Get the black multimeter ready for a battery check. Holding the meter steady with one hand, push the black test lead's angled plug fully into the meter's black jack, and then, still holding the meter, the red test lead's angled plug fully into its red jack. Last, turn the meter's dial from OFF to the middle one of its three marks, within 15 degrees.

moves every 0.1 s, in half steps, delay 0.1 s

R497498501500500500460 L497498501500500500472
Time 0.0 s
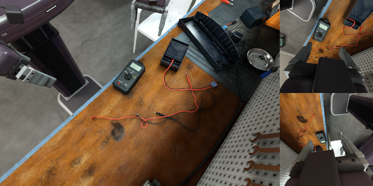C567 R437592302518596521420502560094e390485317 L513609360495596474596498473094e474500389

R511508489496492500460 L497508503500518496500
R534524472488480504460 L498522506495546490500
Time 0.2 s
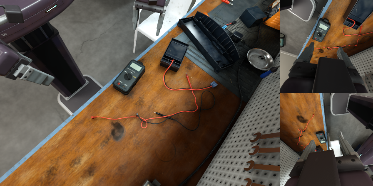C567 R438593301518596520419503558054e391485317 L512610360494596474595497468066e475501389

R551536462483472504482 L500534506495564485500
R559542458483468506500 L502538505494570483500
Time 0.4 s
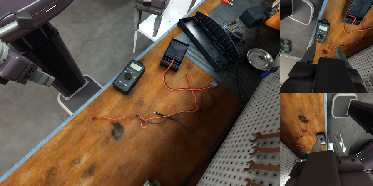C567 R443597297514598516413504550036e398488313 L512613361493596474585492448066e477503389

R560544461481468504500 L502538507494572483500
R561546464480468503500 L499536508494572483500
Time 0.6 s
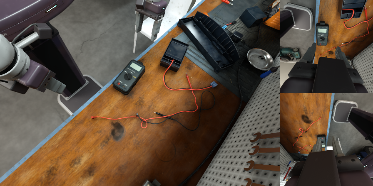C567 R450601292510599512408505539036e405493311 L513618361492596474568486428066e479506389

R561548470480468501500 L496536509494572483500
R564550473482466502500 L496534509492570482500
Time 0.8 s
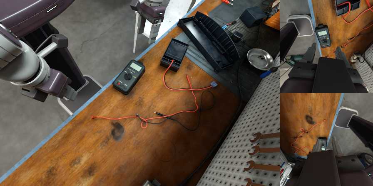C567 R457607289508600506404506528036e412497309 L513622362491596474546480413066e480509389

R565552476481466499500 L497536507491570484500
R566556478481468499500 L500536506491570484500
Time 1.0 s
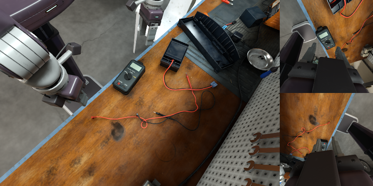C567 R463612287506600501401506516036e418503308 L513625363490596473522475406066e482512389

R566558485481468499500 L499538508492572482500
R566558489481466499500 L499536508492572482500
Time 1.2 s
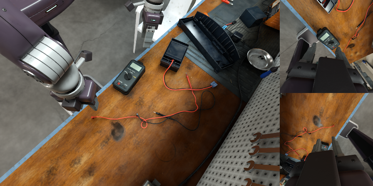C567 R471618285506600495400506504036e425509307 L514629363489596473495472404066e484516390

R567558494482466497500 L497536507492570482500
R565560497482466497500 L497534507490570481500
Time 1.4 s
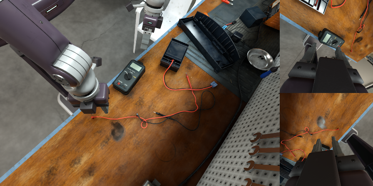C567 R478625284507599490401506491036e430516308 L514634364488595473470470409066e485520390

R563562503482466495500 L497536507490570481500
R562564507482466495500 L498536506490570481500
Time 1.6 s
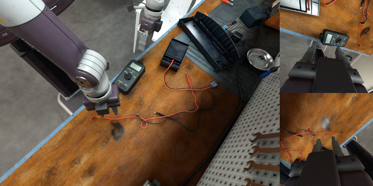C567 R485631284509598485402506479036e435523309 L514638365487595472446470422066e486523390

R558564512484466496500 L498536506490570481500
R558566516484466496500 L497536507488572482500
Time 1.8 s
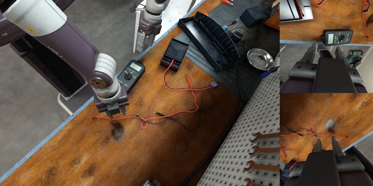C567 R491638285512597481406505467036e439531311 L514642366486595472426472439066e487527390

R554566521482466495500 L499534508488570482500
R550566526482466495500 L500536506488568480500
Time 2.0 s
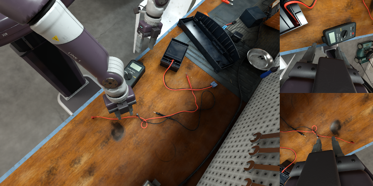C567 R497645287515596477410503456036e443539313 L514645366485595472412474461066e488531391

R549568529485466494500 L498536506488570480500
R545566533485466494500 L497534507488570480500
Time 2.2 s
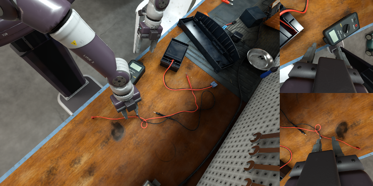C567 R502652290519595474416501445036e445547316 L514650367484595472403479486066e489535391

R530550527489474496500 L497536507488570480500
R514522514495486496500 L498536506486568480500
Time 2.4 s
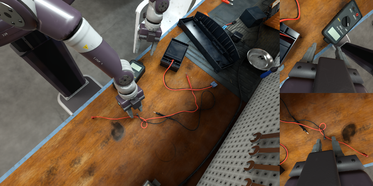C567 R506659293522593471422499437036e446554319 L514654368483594472402486512066e489539392

R501502503 L498534506486566482500
L498532506488564482500
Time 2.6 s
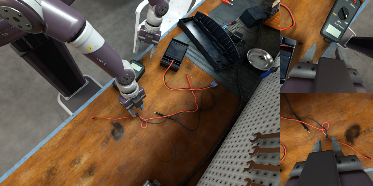C567 R507659294524593472424500435036e446554319 L515657368482594471407493536066e490544392

L498522506492546486500
L499508504496520494500
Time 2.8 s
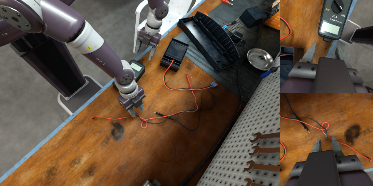C567 R507659294524593472424500435036e446554319 L514661369481594472415499553066e490547393

L497500501499504497500
L496498499
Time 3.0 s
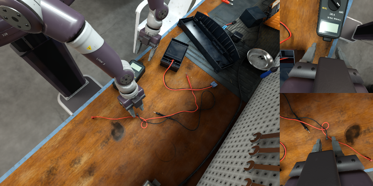C567 R507659294524593472424500435036e446554319 L515661369481594471416500555066e490547393

hold
hold
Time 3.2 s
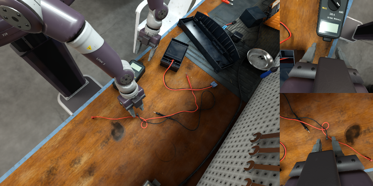C567 R507659294524593472424500435036e446554319 L514661369482594471416500554066e490547393

hold
R496496500 L496496500
hold
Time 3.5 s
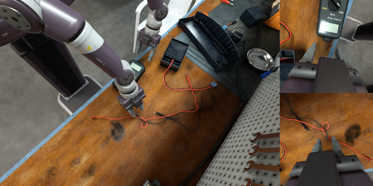C567 R507659294524593472424500435036e446554319 L514661369482594471416500554066e490547393

L496496500
hold
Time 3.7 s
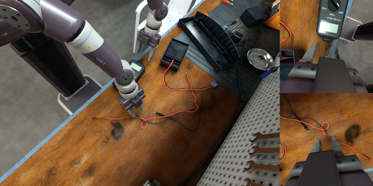C567 R506659294524593472424500435036e446554319 L514660369482594471416500554066e490547393

hold
R500512496 L490514492
R500528494 L487530484
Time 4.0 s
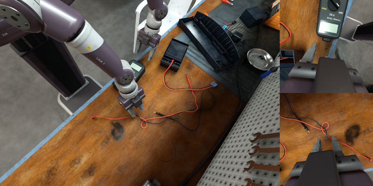C567 R507660294524593472424500435036e446555319 L514661369482594471416500554066e490547392

R500534494 L485536483
R502528494 L491530486
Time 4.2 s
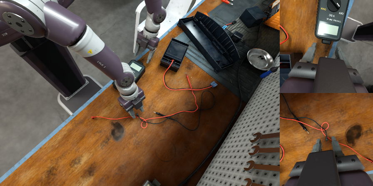C567 R507664293524593472424500435036e446559318 L513666367481594472416500554066e490551391

R501524496 L489526489
R500520496 L490522492
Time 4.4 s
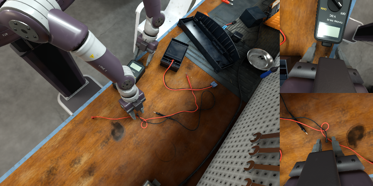C567 R508666292524593472424500435036e446562318 L512669365481594472416500554066e490553390

L493514497
R496502499
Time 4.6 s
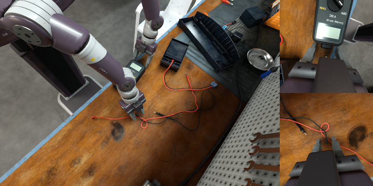C567 R508668292524593472424500435036e446564318 L511671365481594472416500555066e490555390

hold
hold
L496496499500500500460
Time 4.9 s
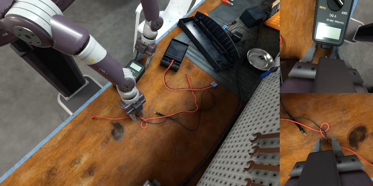C567 R508668292524593472424500435036e446564318 L511671365482594471416500554066e490555390

L496498499500500500460
L498498499500500500460
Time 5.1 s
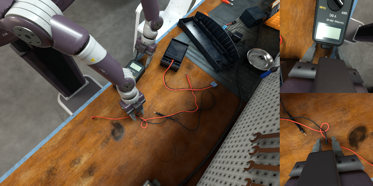C567 R508668292524593472424500435036e446564318 L511671365481594471416500554048e490555389

L497498501500500500465
hold
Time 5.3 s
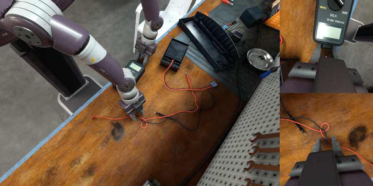C567 R508668292524593472424500435036e446564318 L511671365481594471416500554036e490555389

hold
hold
R497498501500500500464
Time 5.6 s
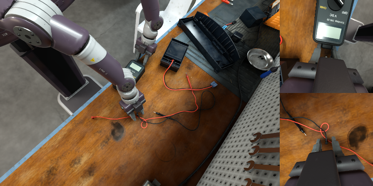C567 R508668292524593472424500435036e446564318 L511671365481594471416500554036e490555390

hold
hold
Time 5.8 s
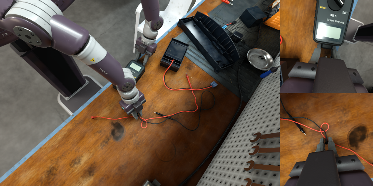C567 R508668292524593472424500435008e446564318 L511671365481594471416500554036e490555390

hold
R496494500
R493472506500498500500
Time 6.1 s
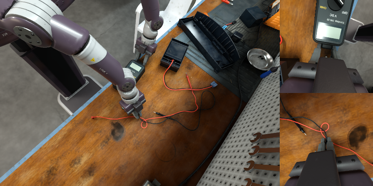C567 R508668292524593472424500435008e446564318 L511671365481594471416500554036e490555390

R491448513500494500500
R484426524500488500500
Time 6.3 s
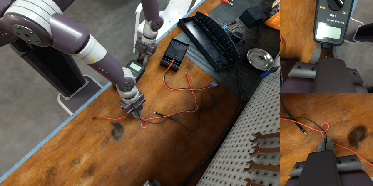C567 R508665293525593472424500435008e446558319 L511671365481594471416500554036e490555390

R477420538500486500500
R465434562499484502500
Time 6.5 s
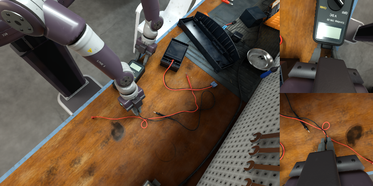C567 R506657296527592473428501431008e445548320 L511671365481594471416500555036e490555390

R454460581501484503500
R448480591501484503500
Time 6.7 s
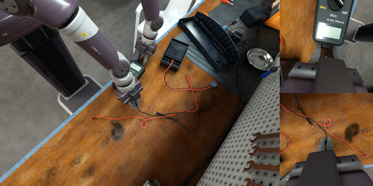C567 R503651303528592474432500427008e443541325 L511671365481594471416500554036e490555390

R448494591502486501500
R453508583500488500500
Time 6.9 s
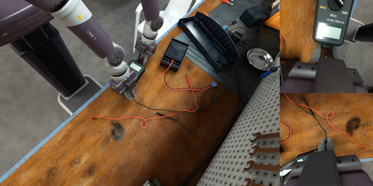C567 R498649312529593476436500423008e441538330 L511671365481594471416500554036e490555389

R461518568500492500500
R470526551
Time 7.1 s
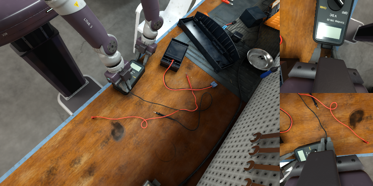C567 R494651320530592477439500421008e438539335 L511671365481594471416500554036e490555389

R476526536502498501500e498518521
R485516518e502512511
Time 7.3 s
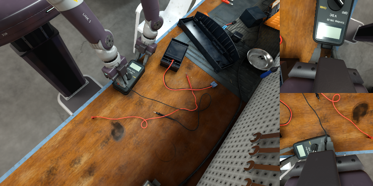C567 R491654325530593477439500421008e438541337 L511671365481594471416500554036e490555389

R493506506e503506503
Re502504501
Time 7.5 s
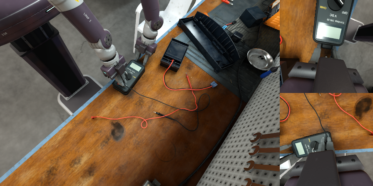C567 R490655326530593477440500420008e438541338 L511671365481594471416500554036e490555389

hold
hold
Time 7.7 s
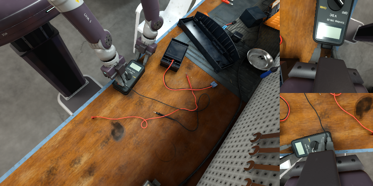C567 R490655326530593478440500420008e438542337 L511671365481594471416500554036e490555390

hold
R498506499
R501514498
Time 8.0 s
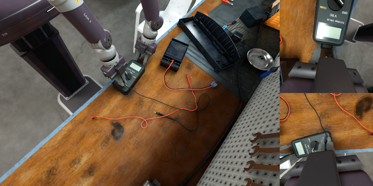C567 R490656326530593478440500420008e438542337 L511671365481594471416500554036e490555390

R503514497
R503508497
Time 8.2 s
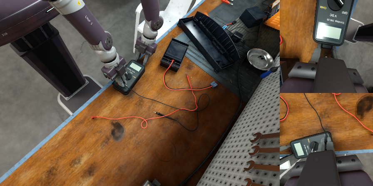C567 R491658326530593478440500420008e439544337 L511671365481594471416500554036e490555390

R501506496
R501504496
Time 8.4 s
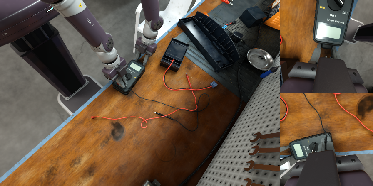C567 R491658326530593478440500420008e439545337 L511671365481594471416500554036e490555390

R501504498
R498504499
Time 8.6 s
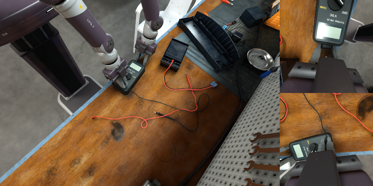C567 R492659325530593478440500420008e439545337 L511671365481594471416500554036e490555390

R497506501
R496508500
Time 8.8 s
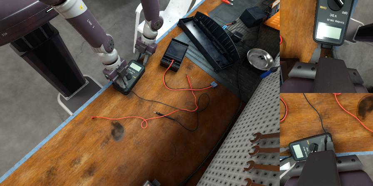C567 R492659325530593478440500420008e439546337 L511671365482594471416500554036e491555390

hold
hold
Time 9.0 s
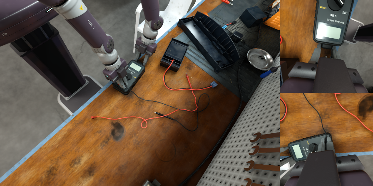C567 R492660325530593477440500420008e439546337 L511671365482594471416500554036e491555390

hold
R496508500
R496512500
R496514500
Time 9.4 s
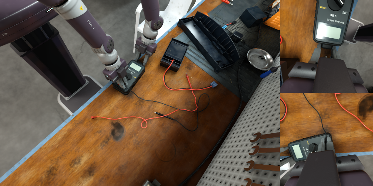C567 R492660326530593477440500420008e439547337 L511671365482594471416500554036e491555390

R496518500
R496518499
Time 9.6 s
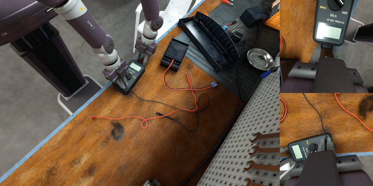C567 R492661326530593477439500420008e439548337 L511671365482594471416500554036e491555390

R496516500 L496498499500502500500
hold
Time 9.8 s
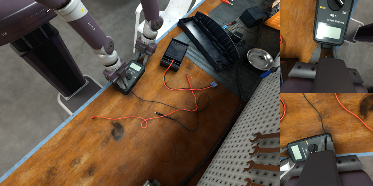C567 R492661325530593477440500420008e439548337 L511671365482594471416500554036e491555389

hold
R496504500
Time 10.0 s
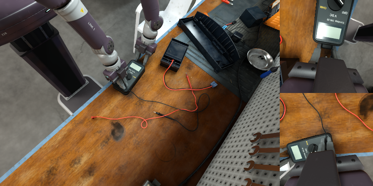C567 R492661326530592477439500420008e439548337 L511671365482594471416500554036e491555389

R496496500
R496494500
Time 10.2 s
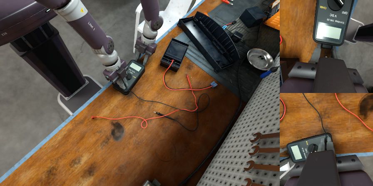C567 R492661326530593477440500420008e439548337 L511671365482594471416500554036e490555390

hold
hold
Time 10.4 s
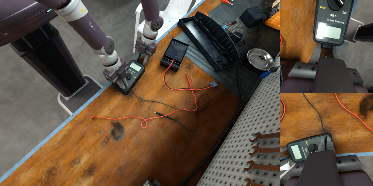C567 R492661325530593478440500420008e439547337 L511671365481594471416500555036e490555390

R497494501
L497498501
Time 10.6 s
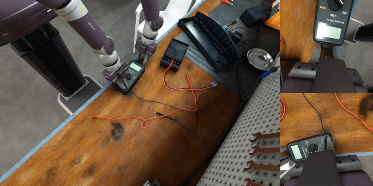C567 R491661325530593478440500420008e439547337 L511671365481594471416500555036e490555390

R498496499
R498498499500500500514
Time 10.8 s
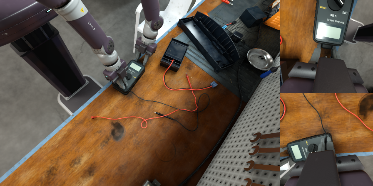C567 R492661326530593478440500420008e439547337 L511671365481594471416500555036e491555390

R496498499500500500512
R496498500
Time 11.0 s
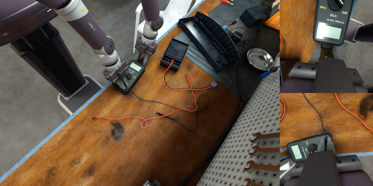C567 R492661325530593478440500420020e439547337 L511671365482594471416500555036e490555389

hold
R497494501
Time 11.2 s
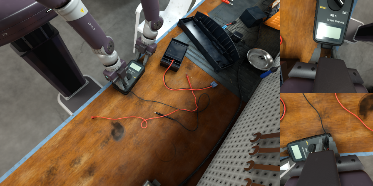C567 R492661326530593478440500420020e439547337 L511671365481594471416500555036e490555389

R496474500
R489452496500498500516
